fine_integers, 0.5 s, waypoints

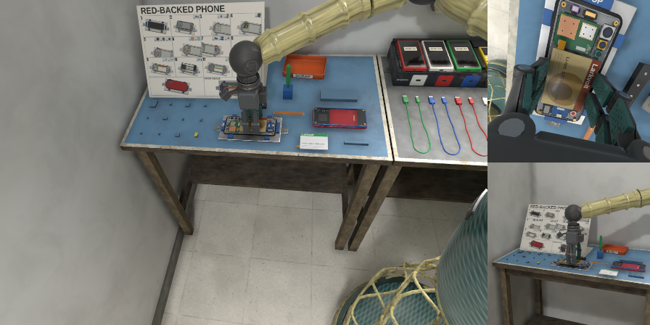R 778 -42 860, 0 -1 -100, 58 -81 0, 62. Base. Camera 271 425 1585, 46 -37 -81, -72 -69 -9
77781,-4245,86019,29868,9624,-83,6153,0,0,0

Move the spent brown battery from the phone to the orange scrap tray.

77362,-4932,87827,29878,9617,111,5739,20,0,-2
